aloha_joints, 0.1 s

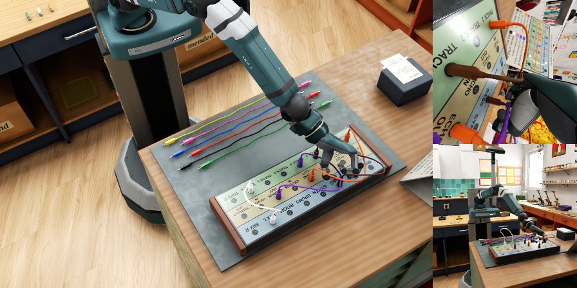R joints -27 64 68 -10 -62, 777 334 95, 70 -24 -67, 32 95 0, 13, tips 17 27 107, 17 67 107, 6 43 74. Torso joints 706. Base. Camera 1245 -135 1147, -56 16 -81, 38 92 -7
[-0.464, 1.113, 1.191, -0.167, -1.073, 0.14, 0.017, 0.027, 0.107, 0.017, 0.067, 0.107, 0.006, 0.043, 0.074, 0.706, 0.000, 0.000, 0.000]

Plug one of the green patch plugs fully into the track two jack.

[-0.466, 1.101, 1.204, -0.168, -1.073, 0.14, 0.017, 0.027, 0.107, 0.017, 0.067, 0.107, 0.006, 0.043, 0.074, 0.706, 0.000, 0.000, 0.000]
